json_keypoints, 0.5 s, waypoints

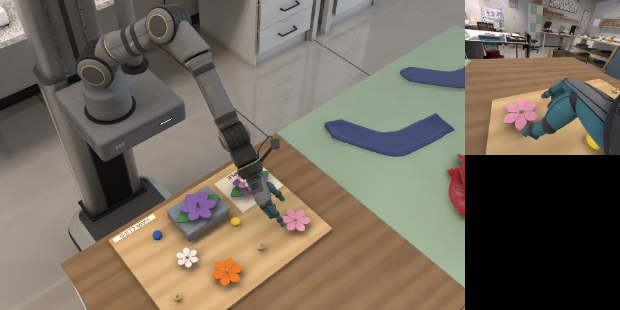R 639 148 63, 41 44 -80, 73 -69 0, 43, tips 12 1 105, 13 77 107, 5 37 62. Base. Camera 1142 -401 1083, -53 42 -74, 63 78 -1
{"arm": {"points": [589.6, 95.8, 159.1, 616.4, 169.7, 63.1, 662.0, 126.5, 63.2], "thumb": [12.5, 1.4, 104.7], "index": [12.8, 77.0, 107.1], "middle": [5.1, 36.6, 62.5]}, "base": [0.0, 0.0, 0.000]}

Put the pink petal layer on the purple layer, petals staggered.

{"arm": {"points": [594.4, 100.3, 152.5, 620.6, 175.2, 57.1, 667.1, 132.2, 57.2], "thumb": [12.5, 1.6, 104.2], "index": [12.8, 84.6, 105.6], "middle": [5.1, 36.7, 63.0]}}
